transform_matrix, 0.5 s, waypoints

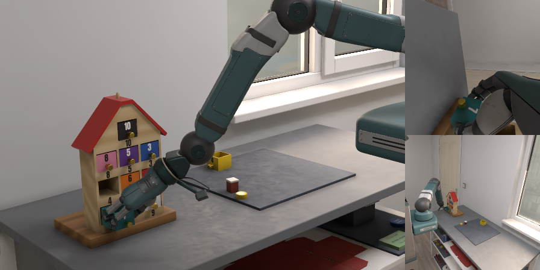R 476 567 71, 67 9 -74, -12 99 0, 47, tips 15 15 124, 21 77 126, 4 77 125. Base. Camera -755 1270 638, 77 -58 -26, -61 -79 -3
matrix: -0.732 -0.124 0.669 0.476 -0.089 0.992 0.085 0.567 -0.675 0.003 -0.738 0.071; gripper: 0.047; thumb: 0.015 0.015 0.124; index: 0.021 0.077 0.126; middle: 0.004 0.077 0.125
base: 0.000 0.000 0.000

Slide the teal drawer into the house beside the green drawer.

matrix: -0.725 -0.117 0.679 0.490 -0.083 0.993 0.082 0.568 -0.684 0.003 -0.730 0.071; gripper: 0.032; thumb: 0.016 0.029 0.122; index: 0.021 0.067 0.124; middle: 0.004 0.072 0.124
